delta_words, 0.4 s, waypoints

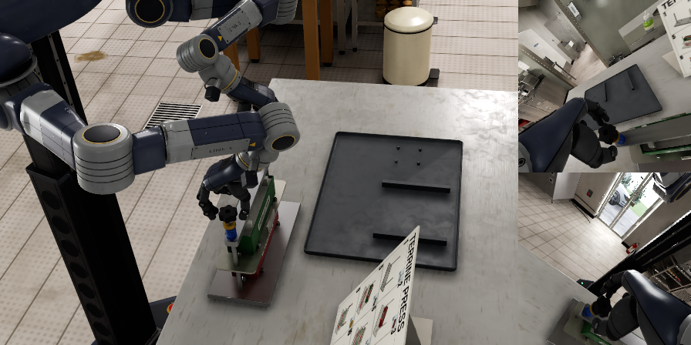R -148 905 973, 0 100 0, -97 0 25, 44, tips 15 17 124, 24 77 125, 6 76 126, -10 40 66, -21 39 59. L -80 906 1230, 0 100 0, -100 0 -4, 44, tips 15 -17 124, 24 -76 125, 7 -76 125, -10 -40 66, -21 -39 59. Base. Camera 1151, -6 64 77, 100 10 0

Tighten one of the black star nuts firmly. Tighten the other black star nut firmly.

R left 1 down 1 near 1 tipaway 0 close 10t500505500i500496500m500494499l500500500 L right 1 down 1 near 1 close 10t500495500i500505500m500505500r500500500l500500500 B500500500
